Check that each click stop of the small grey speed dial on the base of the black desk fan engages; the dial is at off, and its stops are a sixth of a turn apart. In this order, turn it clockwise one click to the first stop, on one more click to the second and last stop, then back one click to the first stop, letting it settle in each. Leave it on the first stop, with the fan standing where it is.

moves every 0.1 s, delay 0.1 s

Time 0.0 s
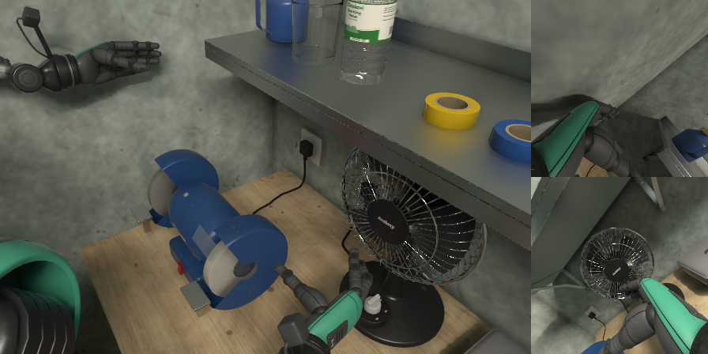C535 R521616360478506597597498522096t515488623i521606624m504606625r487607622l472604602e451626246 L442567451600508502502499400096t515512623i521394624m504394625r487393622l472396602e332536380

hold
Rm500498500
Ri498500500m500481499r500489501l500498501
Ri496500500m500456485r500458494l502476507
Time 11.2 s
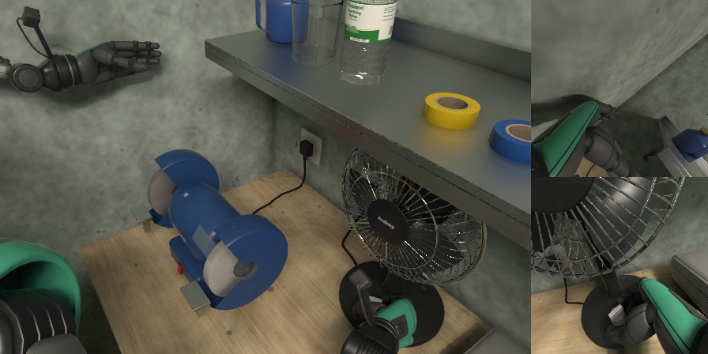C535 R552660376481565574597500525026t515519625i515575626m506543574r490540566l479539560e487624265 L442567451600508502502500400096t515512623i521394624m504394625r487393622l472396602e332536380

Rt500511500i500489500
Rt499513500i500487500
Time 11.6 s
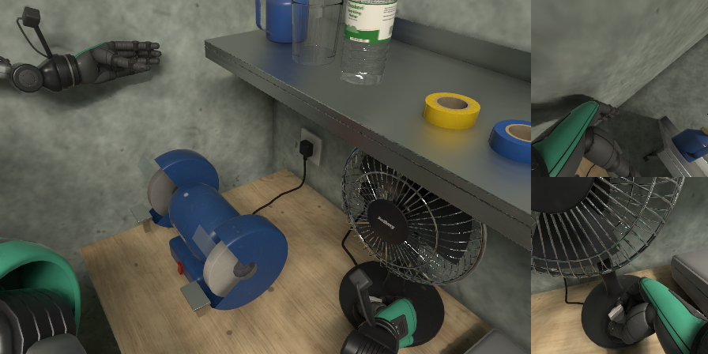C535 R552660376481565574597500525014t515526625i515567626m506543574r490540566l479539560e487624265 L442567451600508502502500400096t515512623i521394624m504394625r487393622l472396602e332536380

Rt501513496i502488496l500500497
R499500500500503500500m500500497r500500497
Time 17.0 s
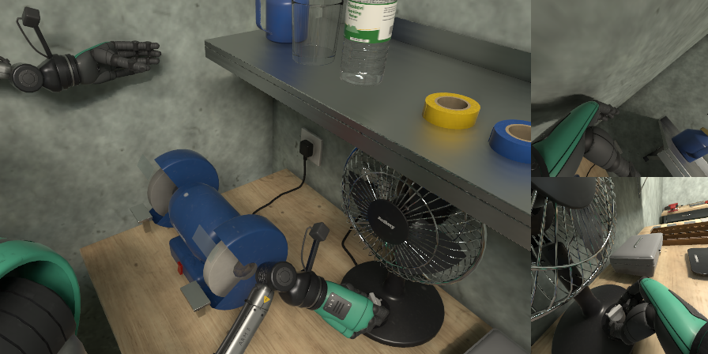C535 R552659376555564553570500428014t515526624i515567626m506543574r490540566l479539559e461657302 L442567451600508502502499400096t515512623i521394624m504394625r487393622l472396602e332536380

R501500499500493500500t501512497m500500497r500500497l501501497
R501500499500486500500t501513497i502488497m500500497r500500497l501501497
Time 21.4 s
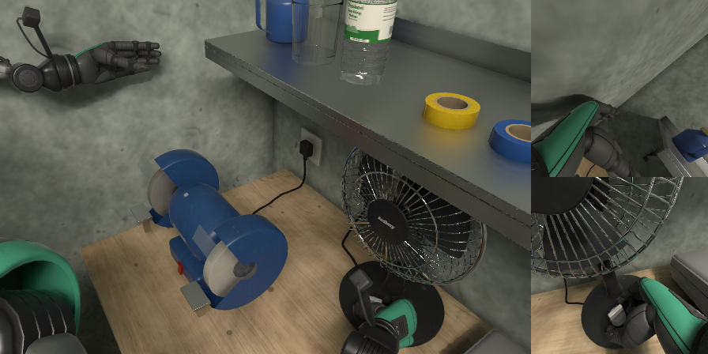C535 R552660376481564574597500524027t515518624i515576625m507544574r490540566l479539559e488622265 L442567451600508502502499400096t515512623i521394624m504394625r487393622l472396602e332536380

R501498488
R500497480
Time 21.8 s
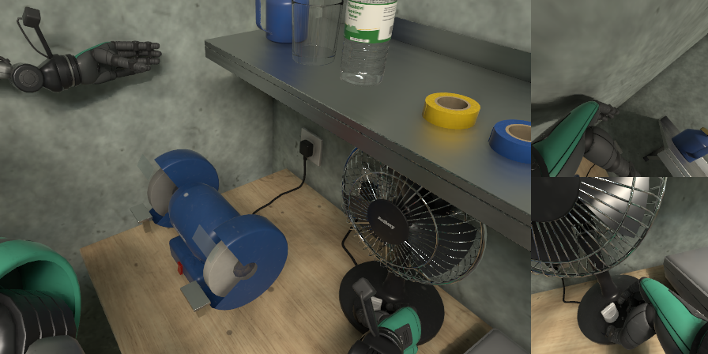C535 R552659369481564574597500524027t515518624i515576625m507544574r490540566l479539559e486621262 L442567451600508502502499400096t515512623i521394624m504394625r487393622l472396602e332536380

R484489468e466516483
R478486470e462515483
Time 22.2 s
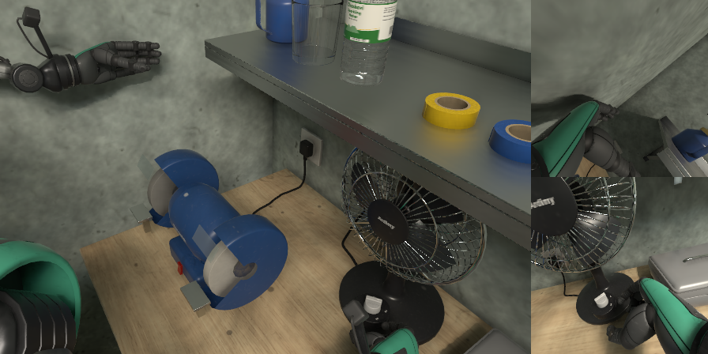C535 R545654357482564574597500524027t515518624i515576625m507544574r490540566l479539559e474625254 L442567451600508502502500400096t515512623i521394624m504394625r487393622l472396602e332536380

R473482477e464511492
R477483482e473503492
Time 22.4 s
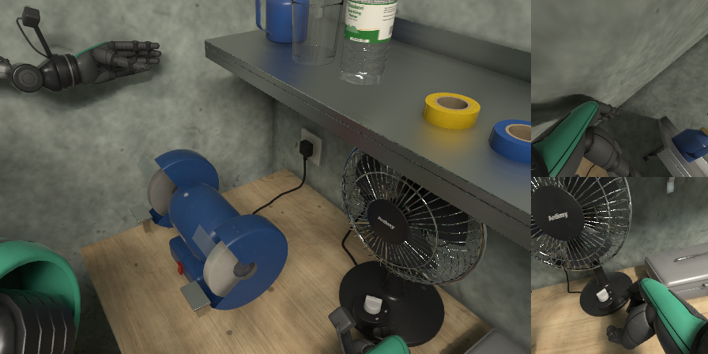C535 R540651351482564574597500524027t515518624i515576625m507544574r490540566l479539559e465628252 L442567451600508502502500400096t515512623i521394624m504394625r487393622l472396602e332536380

R483486488e480502495
R490493494e489504500
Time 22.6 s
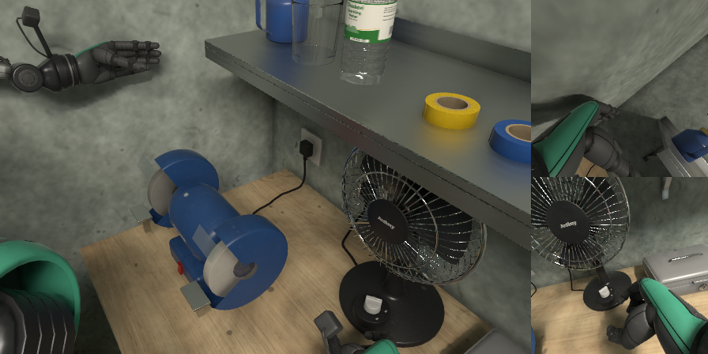C535 R535647348482564574597500524027t515518624i515576625m507544574r490540566l479539559e459629250 L442567451600508502502500400096t515512623i521394624m504394625r487393622l472396602e332536380

hold
R500500500
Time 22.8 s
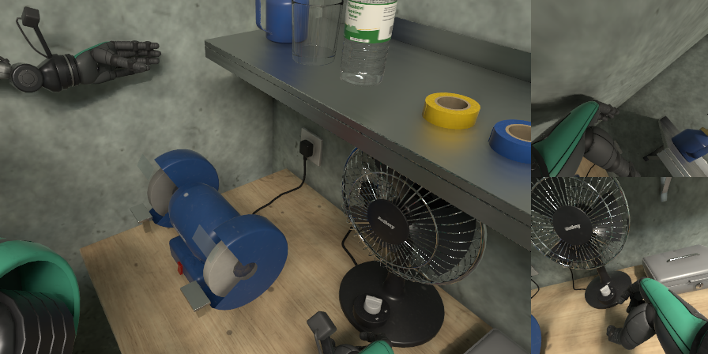C535 R534646347482564574597500524027t515518624i515576625m507544574r490540566l479539559e456630250 L442567451600508502502500400096t515512623i521394624m504394625r487393622l472396602e332536380

hold
hold
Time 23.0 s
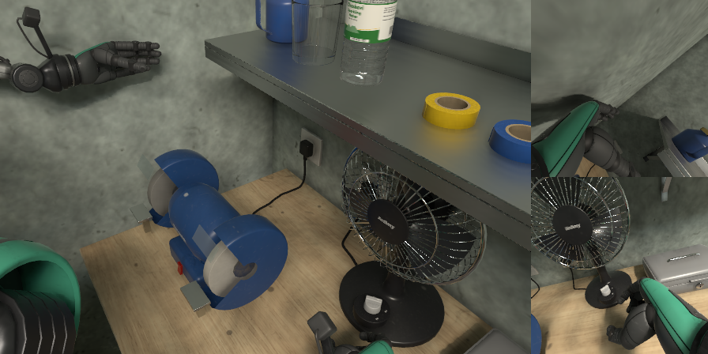C535 R534646347481564574597500524027t515518624i515576625m507544574r490540566l479539559e456630250 L442567451600508502502499400096t515512623i521394624m504394625r487393622l472396602e332536380

hold
hold
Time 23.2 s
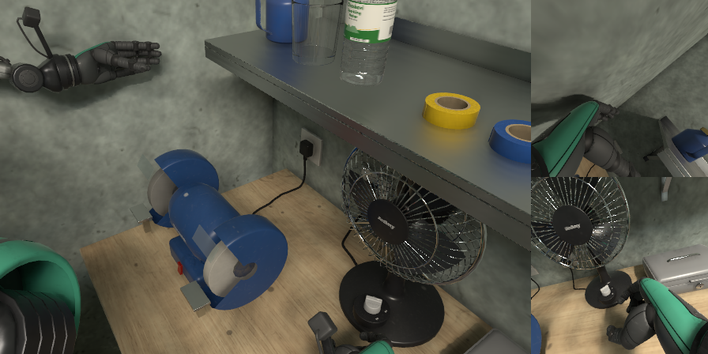C535 R534646347481564574597500524027t515518624i515576625m507544574r490540566l479539559e456630250 L442567451600508502502500400096t515512623i521394624m504394625r487393622l472396602e332536380

hold
hold
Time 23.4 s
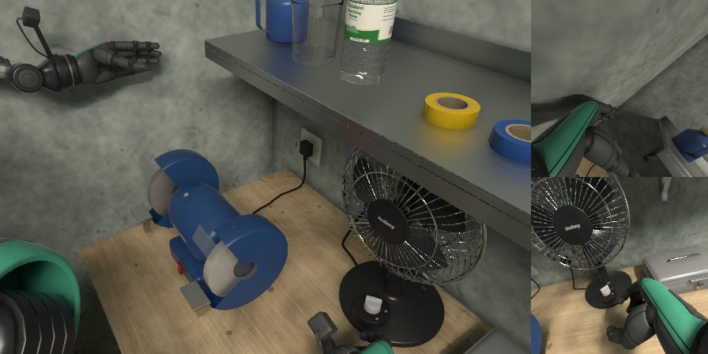C535 R534646347481564574597500524027t515518624i515576625m507544574r490540566l479539559e456630250 L442567451600508502502500400096t515512623i521394624m504394625r487393622l472396602e332536380

hold
hold
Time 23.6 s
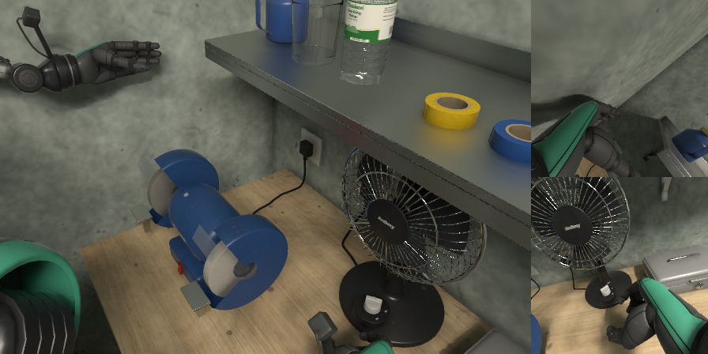C535 R534646347481564574597500524027t515518624i515576625m507544574r490540566l479539559e456630250 L442567451600508502502500400096t515512623i521394624m504394625r487393622l472396602e332536380

hold
hold
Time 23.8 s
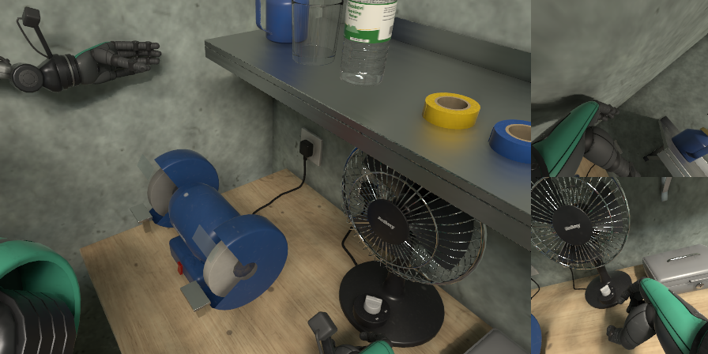C535 R534646347481564574597500524027t515518624i515576625m507544574r490540566l479539559e456630250 L442567451600508502502500400096t515512623i521394624m504394625r487393622l472396602e332536380

hold
hold
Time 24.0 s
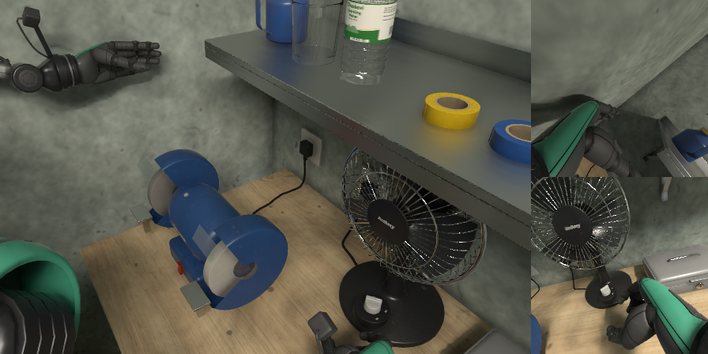C535 R534646347481564574597500524027t515518624i515576625m507544574r490540566l479539559e456630250 L442567451600508502502500400096t515512623i521394624m504394625r487393622l472396602e332536380

hold
hold
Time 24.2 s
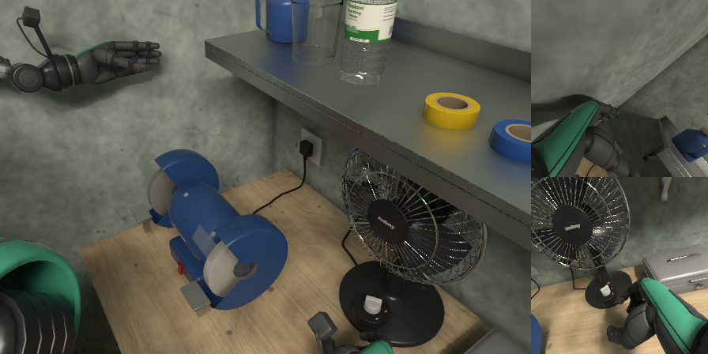C535 R534646347481564574597500524027t515518624i515576625m507544574r490540566l479539559e456630250 L442567451600508502502500400096t515512623i521394624m504394625r487393622l472396602e332536380

hold
hold
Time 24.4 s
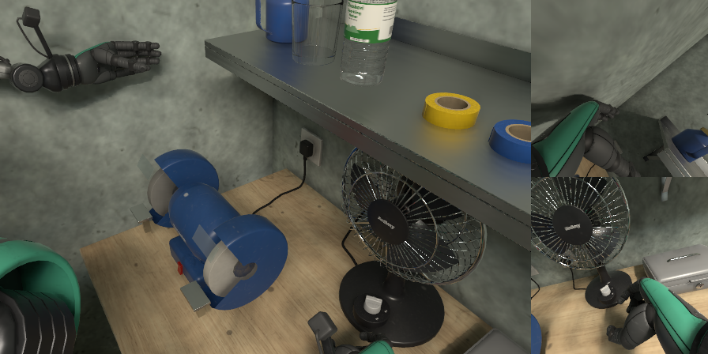C535 R534646347481564574597500524027t515518624i515576625m507544574r490540566l479539559e456630250 L442567451600508502502500400096t515512623i521394624m504394625r487393622l472396602e332536380

hold
hold
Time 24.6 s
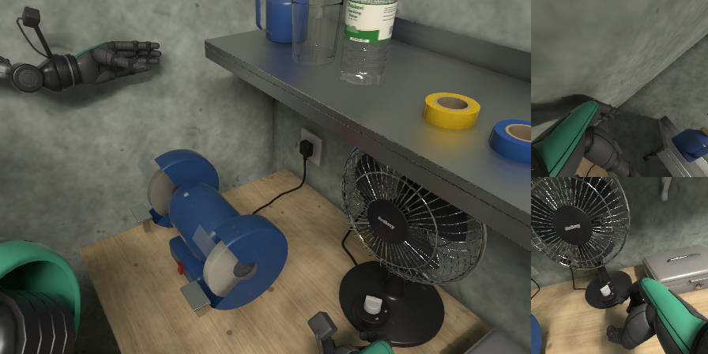C535 R534646347481564574597500524027t515518624i515576625m507544574r490540566l479539559e456630250 L442567451600508502502500400096t515512623i521394624m504394625r487393622l472396602e332536380

hold
hold
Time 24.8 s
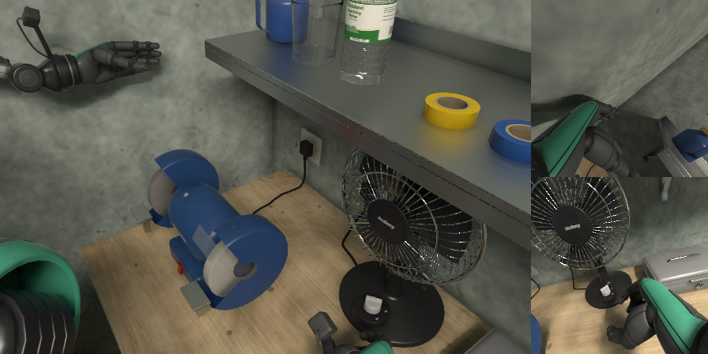C535 R534646347481564574597500524027t515518624i515576625m507544574r490540566l479539559e456630250 L442567451600508502502499400096t515512623i521394624m504394625r487393622l472396602e332536380

hold
hold
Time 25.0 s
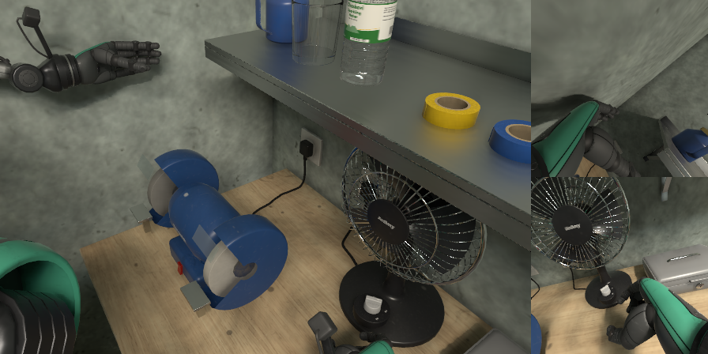C535 R534646347481564574597500524027t515518624i515576625m507544574r490540566l479539559e456630250 L442567451600508502502499400096t515512623i521394624m504394625r487393622l472396602e332536380

hold
hold
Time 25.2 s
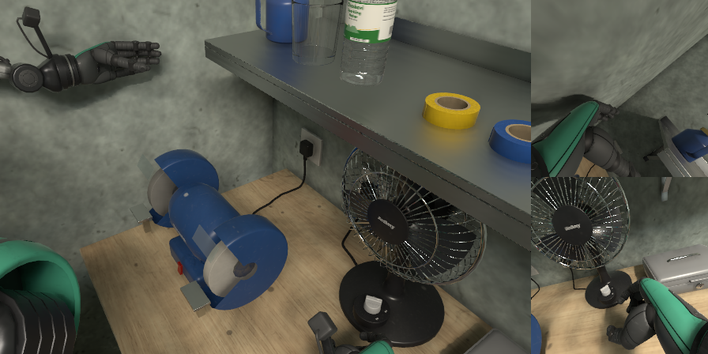C535 R534646347481564574597500524027t515518624i515576625m507544574r490540566l479539559e456630250 L442567451600508502502499400096t515512623i521394624m504394625r487393622l472396602e332536380

hold
hold
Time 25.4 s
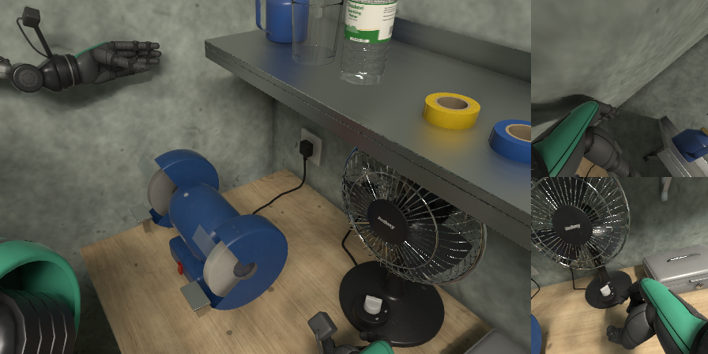C535 R534646347481564574597500524027t515518624i515576625m507544574r490540566l479539559e456630250 L442567451600508502502500400096t515512623i521394624m504394625r487393622l472396602e332536380

done
